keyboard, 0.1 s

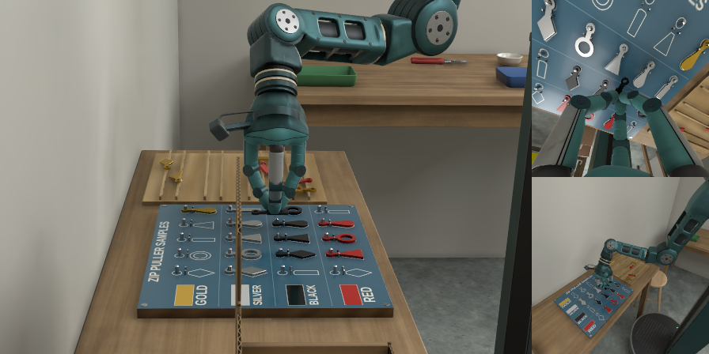R 19 438 1166, 0 100 2, -2 -2 100, 1, tips 0 -12 153, 6 3 154, -6 3 154. Base. Camera 1302, 1 33 95, 100 -2 0

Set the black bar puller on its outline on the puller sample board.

> d7 f1 s24 x1
